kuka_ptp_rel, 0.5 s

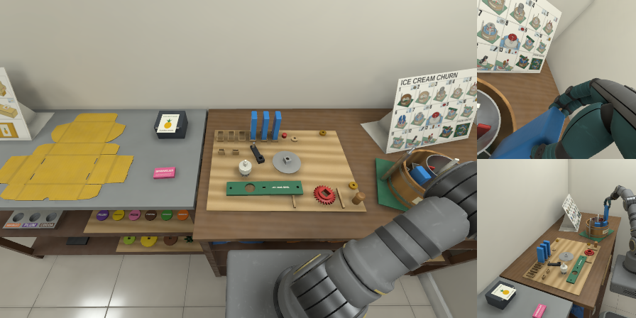R joints 60 41 -15 56 32 44 -33, 347 -557 1101, 8 -9 -99, 65 -75 12, 43, tips 13 12 104, 20 68 105, 5 68 105. Torso joints 577. Base. Head 0 52. Camera 14 157 1542, 61 0 -79, 0 -100 0

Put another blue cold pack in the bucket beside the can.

PTP_REL {A1 1.00, A2 1.13, A3 2.98, A4 7.52, A5 2.49, A6 -8.27, A7 -5.19}
GRIP(27.9)
